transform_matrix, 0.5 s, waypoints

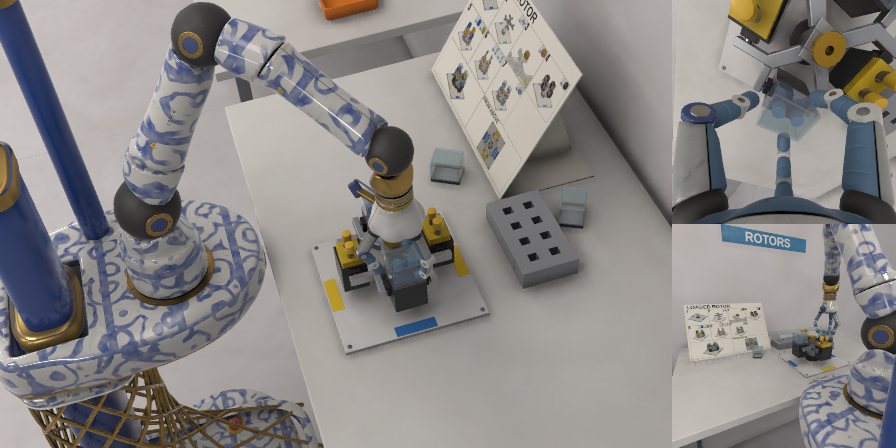R 442 -181 1045, 1 0 -100, 100 1 1, 64, tips 0 -40 145, 35 20 146, -35 20 146. Base. Camera 187 -1286 2358, 10 68 -73, 96 -26 -11
matrix: -0.007 1.000 0.011 0.442 1.000 0.007 0.005 -0.181 0.004 0.011 -1.000 1.045; gripper: 0.064; thumb: 0.000 -0.040 0.145; index: 0.035 0.020 0.146; middle: -0.035 0.020 0.146
base: 0.000 0.000 0.000

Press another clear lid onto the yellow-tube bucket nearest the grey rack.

matrix: -0.007 1.000 0.011 0.442 1.000 0.007 0.004 -0.181 0.004 0.011 -1.000 1.067; gripper: 0.071; thumb: 0.000 -0.043 0.146; index: 0.038 0.022 0.147; middle: -0.038 0.021 0.147
